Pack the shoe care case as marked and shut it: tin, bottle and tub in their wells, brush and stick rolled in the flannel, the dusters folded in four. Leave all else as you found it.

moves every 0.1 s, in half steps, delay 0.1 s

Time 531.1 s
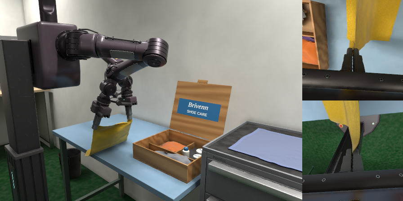C512 R430589503466594495567520428002e504496460 L470590545510599491428514568002e410483588

R515524483496498495500 L516522481496500495500
R510518487 L510518487497500497500
R505512491497500497500 L505512491
R502506495 L500504496499500498500
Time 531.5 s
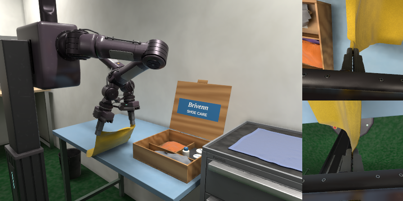C512 R434594499469595492568516429002e503497458 L474595541513598488429518568002e412488585

L497500499
hold
hold
hold
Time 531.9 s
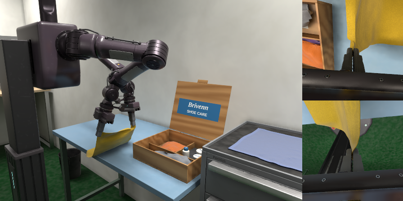C512 R435595498470595491568515428002e503498458 L475596540514598487429519568002e412488585

hold
R494498502 L496498502
hold
R496500502 L497498503
L496498502
hold
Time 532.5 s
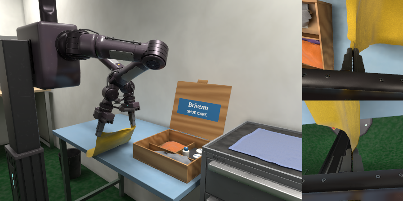C512 R435595499470595491568515428002e503498459 L475596541514598487429519568002e412488585

hold
hold
R493502505499498498500 L491502506497500497500
R487506512496496495500 L485504510494498496500
R480510519490496491500 L476508516493498492500
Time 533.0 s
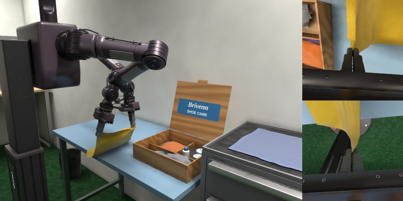C512 R434596499471595490569514429002e504499464 L474597541515598486429521567002e410489588

R477514522489494489500e493514604 L471512520489500489500
R474518526488494487500e485518607 L469516525488500487500e460508546
R474520526486494486500 L469516524487498488500
R472522522487492488500 L470518521487498488500
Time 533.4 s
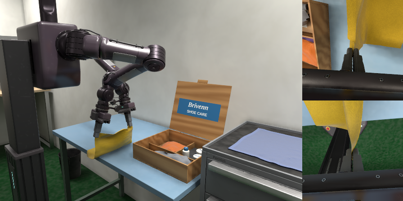C512 R429600505479596480573502431002e500504488 L468600546523595479431531565002e401491599

R474522521488492487500 L472522522488498486500
R476524521488494487500 L472524522488498487500
R476526521491496489500 L472526522488500487500e453534532
R476528521491494489500 L474528521490500487500e447544530
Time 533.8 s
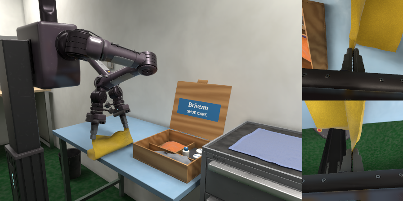C512 R425604509488595471576490435002e493508502 L463604551531591471433542561002e393495605

R476528521491494489500e446510569 L476528521491498489500e448542526
R477528518491494489500e441500572 L476528521489498489500e446542522
R478528520490494487500 L474528521488498487500e443544519
R478528520488494487500e439528542 L477528522488498486500e448540515
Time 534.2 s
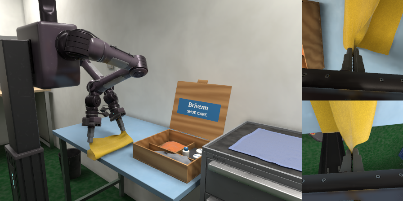C512 R420611513498593464577479440002e481512517 L458611556539585464437553557002e381503611

R480528519488494487500e440532533 L479528522488500486500e456532509
R481528516490494487500 L479530517488500487500e460534503
R481530516490494487500 L481530516488498487500e459540499
R482528514489494489500 L483526516490498487500e458540498
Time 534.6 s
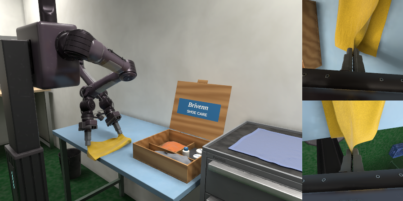C512 R414618519510589456577465447002e463519528 L452619561548576456443565550002e368514613

R486524512492496490500 L484524513491500489500e468534496
R490518508494496491500 L489518509492500490500
R494512502495496493500e468516502 L494512502495500493500
L497506499
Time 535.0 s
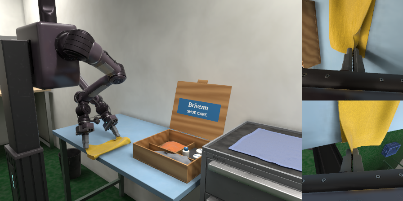C512 R411623521517585451576457451002e453522530 L449623564554569452448572545002e363518613

hold
R501500497 L501498497
hold
hold
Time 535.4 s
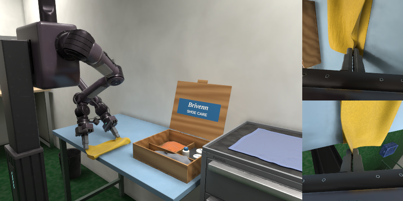C512 R411624522518585450576455452002e452524530 L449624564555568452449573545002e362519612

L499498498
L501498497
R502498495 L502498495
hold
R501500497
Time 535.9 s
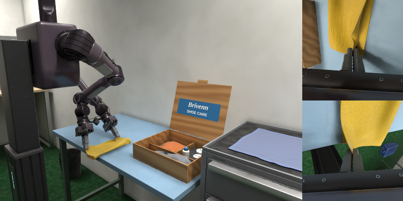C512 R411624521518585450576455452002e452524530 L449624564555568452449573545002e363519612

hold
hold
R501498497500500500518 L501498497500500500518
R503498497e502488506 L503496497
R506496493e503482507 L504494494
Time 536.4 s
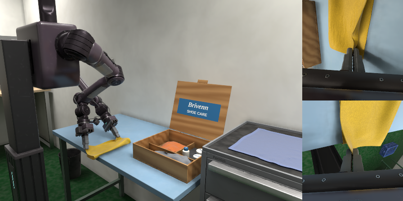C512 R412624521518585450576455452002e452523531 L449624564555568452449573545005e363519612

R506494493e505484507 L504492494
R506496493e505492502 L504492494
R504496494e506496500 L504494494
Re504496500
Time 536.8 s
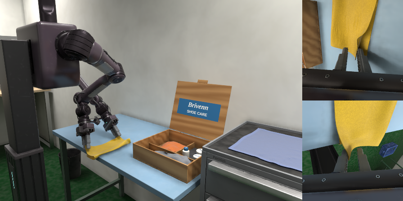C512 R413623520518585450576455452020e453521531 L450623563555568451449573545020e363519613

hold
hold
hold
R498488505500500500503 L496494502
R496476512502502499505e498478512 L491490504500500500503
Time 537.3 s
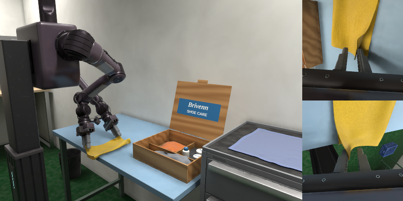C512 R413623520518584450576455452020e453520532 L450622563555568451449573545020e363518613

R495468515504504500500e507466512 L488484507
R494462511510508503500e521460509 L485480510500500500504
R496462502515514505500e541456501 L484478513503500501500
R497464493519518505503e555454491 L481480512504498505500
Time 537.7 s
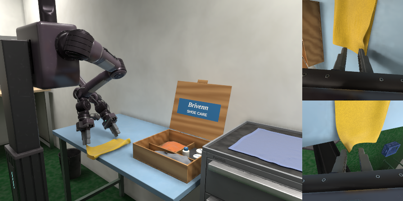C512 R412616524516587453574458448025e455514534 L448619565555568451449573545024e360516614

R498468486522522506500e561468480 L481480512504498509500
R498472484524522505500e562476473 L479480513505498513500
R500480483524522505500 L478480515507496512500
R499484481522522506504 L476478516507496512503
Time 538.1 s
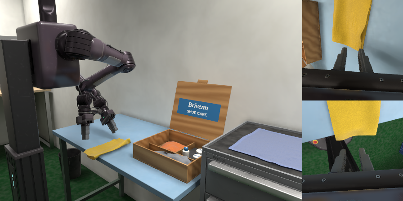C512 R411608521505595468565473429028e471506528 L443614569551574455443567547024e356509617

R501492480522522506500 L476480514507496512500
R505498481524522505500 L477480513507496512504
R511502478524522505500 L477480512506496515500
R515504474521520504505 L477480512506496515500
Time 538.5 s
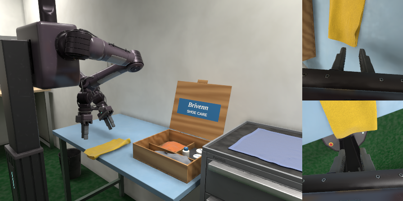C512 R412607518497598483554487417032e479506522 L438611572546580460436560548028e354504619

R518504471521520504500 L477480513507496512500
R520504470524522505503 L476480514507496512500
R520504470524522505500e553510414 L475482512508498514500
R518506469523522504503e553522392 L475482512508498514503e489492505
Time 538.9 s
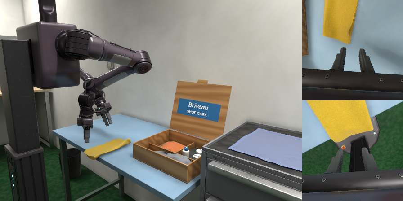C512 R416608512491600504537507407040e492508504 L432606576537587467428550548028e351498620

R516506470523522504500e547520377 L476482514507494512500
R513506473522522506500e539504372 L473484513505494511500
R509506479519520505500e527498385 L477484513504494509500
R502504488519518505500e510514375 L481486512503492507500
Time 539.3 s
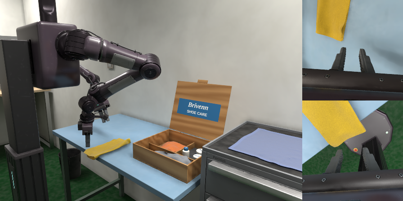C512 R419609506490598519523521405043e499510484 L427603579531591471423542548031e348496620

R500506489518516508507e491528350 L479488513503490507500
R502516484519518510500e480528359 L476486514503490507500
R500524483520520513504e474522403 L475482512503490507500
R494528485521520515500e475520439 L474484515503488507500
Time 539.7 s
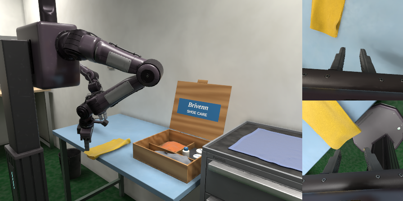C512 R421612502488593535505535407054e497516451 L422599583527593476416535542031e344493620

R491534489522520517504e478522455 L473486518503488507500
R492536490522520517500e476526462 L473486518502488510500
R493532492521520515504e474526467 L473484518504488509500
R495528493520520513500e473526472 L474484515503490507500
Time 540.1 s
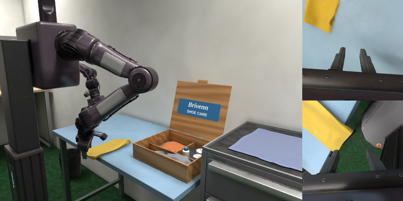C512 R419620500484585551486549414062e491522442 L416596587523595480411529535031e339490620

R497524497520518507500e471532477 L471486514503490507500
R497520503519516492500e464546485 L472486516504488509500
R497516510518516482504e452556489 L472486516504488509500
R497514514517516478500e444560490 L472486516503490507500
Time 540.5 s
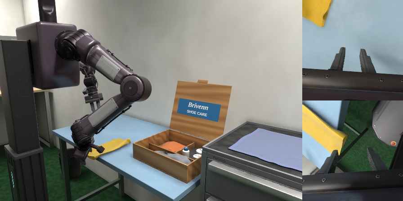C512 R419625500492576565475561425066e482532438 L410593590518597485406522527031e335488620

R495512515517516478500e438558491 L470486516503490507500
R494510517517516478500e432556491 L470486516503488507500
R493508520517516478503e427550491 L474486515503488507500
R494506522516516481500e432542491 L475490512503490507500
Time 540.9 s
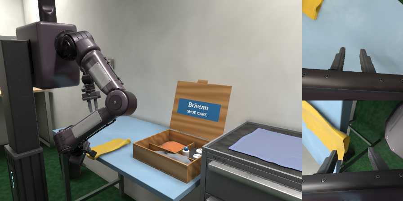C512 R418628504512566574478574437069e468544436 L404590594514598488403516519031e331486619

R495502519513512484500e441532494 L480492510503492507500
R497500514508508488500e457520494 L484494509
R497500508506506493500e471512497 L491494506501498502500
R499500503503504497500 L496496500501498502500
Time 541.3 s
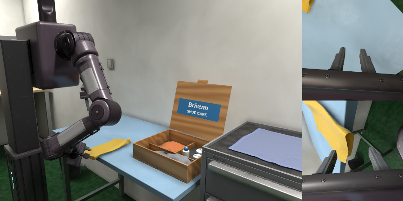C512 R418628508525558578481582445069e457549434 L400588597511599490402512515031e329485618

L499498498
hold
hold
R500502504500500500503
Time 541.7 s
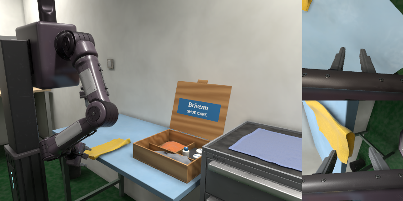C512 R418629508527557578482582446069e457550434 L400588597510599491402511514031e329485618

R502506510500498500507e498500496
R504508516
R508510519500500500506
R510508524
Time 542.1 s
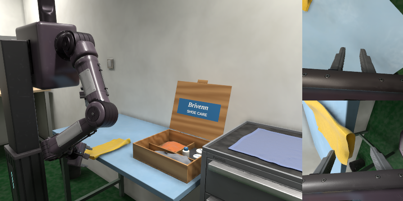C512 R418630510526557578482582446076e456550434 L400588597510599491402511514031e329485618

R509506527
R509504529
R511502528
R512500525
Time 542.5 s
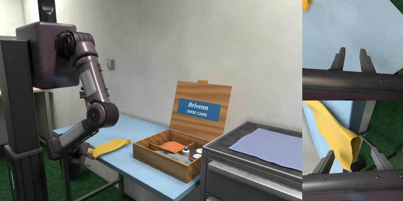C512 R420631516526557578482582446080e457551437 L400588597510599491402511514031e329485618

R510496524500500500477
R504488509
R497482493500498500460
R491480484500498500460
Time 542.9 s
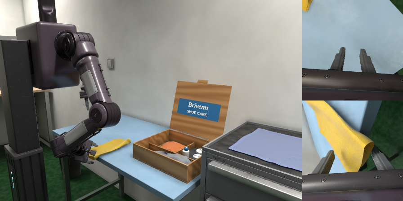C512 R422630521526557578482582446080e459550437 L400588597510599491402511514031e329485618

R492480486500500500460
R495484487500502500461
R496490491
hold
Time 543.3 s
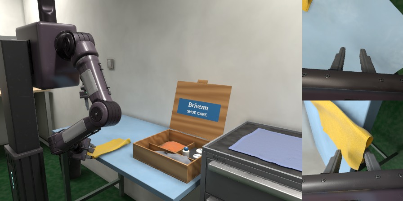C512 R421626518526557578482582445041e459550436 L400588597510599491402511514031e329485618

hold
hold
hold
hold
R501494497501498502470
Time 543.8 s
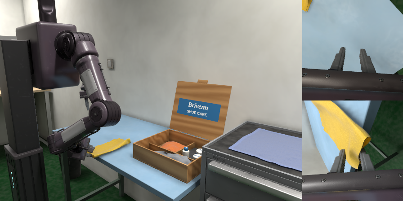C512 R421626518526557578482582446030e459549436 L400588597510599491402511514031e329485618

R500492496
R500500494500500500500
R497508493
R497508493
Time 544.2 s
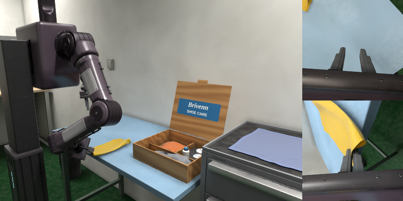C512 R421626517525558578482582445003e460549435 L400588597510599491402511514031e329485618

R497506493
hold
hold
hold
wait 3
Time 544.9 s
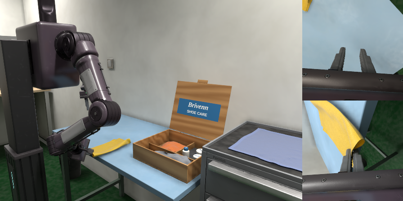C512 R421627517526557578482582446003e459549435 L400588597510599491402511514031e329485618

hold
R501490497497500503500
R502478499493500505500e522488500
R506466504490500506500
R507454508487502510500
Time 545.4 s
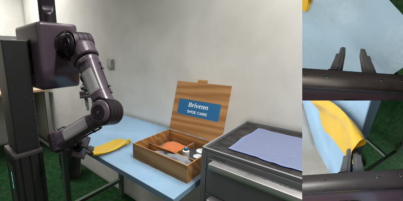C512 R421622517524562575479579442003e463547434 L400588597510599491402511514031e329485618

R511448511484502515500
R515448516483500518500
R518454518482500518500
R522458523480500521500
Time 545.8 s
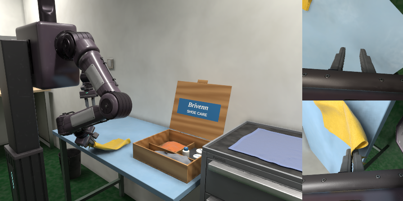C512 R425611521516574566469567432003e472539432 L400588597510599491402511514031e329485618

R523460525480500521500
R523464525480500521500
R520472522483498518500
R516480517486498514500
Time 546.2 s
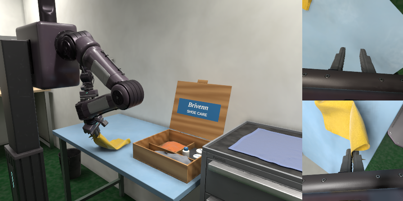C512 R429604526505583556461553425003e480532433 L400588597510599491402511514031e329485618

R513484516486500512500
R513488516486500512500e524486523
R515490516486500514500e523494536
R518494517484500515500e523504547
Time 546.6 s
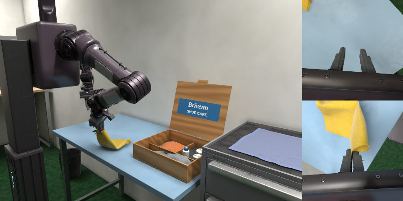C512 R433601531497588547457542420003e486526435 L400588597510599491402511514031e329485618

R520498518483500516500e518512555
R523502521480500519500
R524506523476500521500
R525508524476500521500
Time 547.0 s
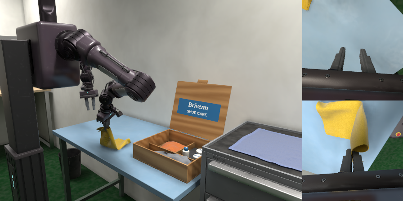C512 R439600537484593533452522415003e490528449 L400588597510599491402511514031e329485618

R525508524476500521500
R525510524478498520500
R525512524479500522500
R523514525479500522500e504502563
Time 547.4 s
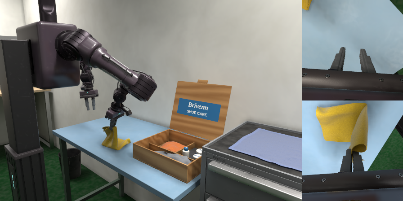C512 R444602542471594519451502413003e492529459 L400588597510599491402511514031e329485618

R521520526480500519500e509490570
R521530524480500519500e509482576
R522536523478500520500e503480581
R522538521478500520500e496482586
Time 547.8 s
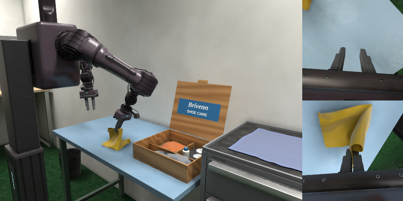C512 R449608548456590503452480415003e493528474 L400588597510599491402511514031e329485618

R521538520480500519500e487484590
R520538518480500519500e474488597
R516538513483502518500e465496594
R509540507487502512500e460500581
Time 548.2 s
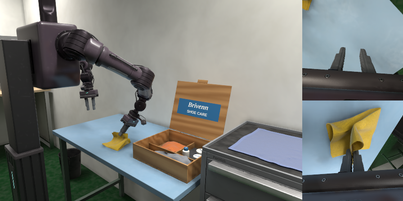C512 R454618553441580488458457420003e488524498 L400588597510599491402511514031e328485618

R505536502492500507500e458502567
R504526500495500504500e464504549
R501514497e478504531
R500506496
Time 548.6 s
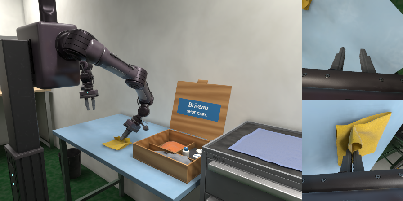C512 R455624554438577485459452422003e482525508 L400588597510599491402511514031e328485618

hold
hold
R498500494498500501515
R498498494495500504500
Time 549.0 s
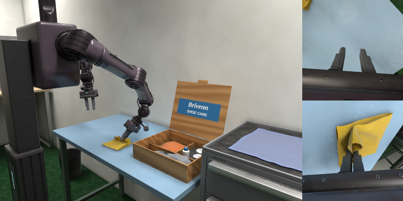C512 R455625554438577485459451423003e481525508 L400588597510599491402511514031e328485618

R497498493492500507500e466498540
R495500487487500512500e447498556
R498492494489500511500e433504559
R503492503
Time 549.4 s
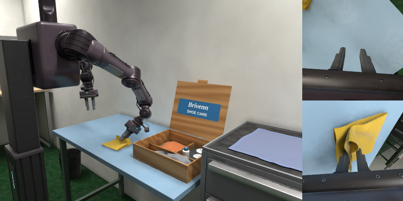C512 R455624553432571479463443426017e475525515 L400588597510599491402511514031e329485618

hold
R500496496
hold
hold
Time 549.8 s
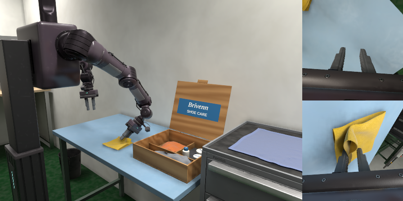C512 R456624554432570479464442427018e470525519 L400588597510599491402511514031e329485618

hold
hold
hold
R497496493
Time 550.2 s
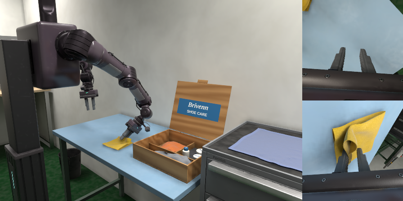C512 R455624554432570479464442427018e470525519 L400588597510599491402511514031e328485618

R496494491
hold
hold
hold
